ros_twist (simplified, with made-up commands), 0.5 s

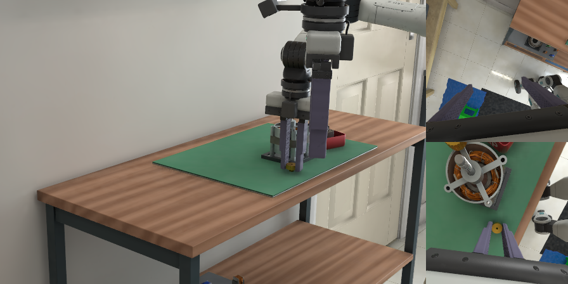R 451 -86 825, 0 0 -100, -94 34 0, 25. L 408 447 1045, 0 0 -100, 0 -100 0, 128. Base. Camera 432 1514 1343, 12 -95 -28, -99 -13 2

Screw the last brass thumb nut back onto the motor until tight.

right_twist: {linear: {x: -0.001, y: -0.012, z: 0.151}, angular: {x: -0.01, y: 0.00, z: 1.47}}
right_gripper: {position: 0.000}
left_twist: {linear: {x: 0.000, y: 0.000, z: 0.000}, angular: {x: 0.00, y: 0.00, z: 0.00}}
left_gripper: {position: 0.128}
cmd_vel: {linear: {x: 0.000, y: 0.000}, angular: {z: 0.000}}
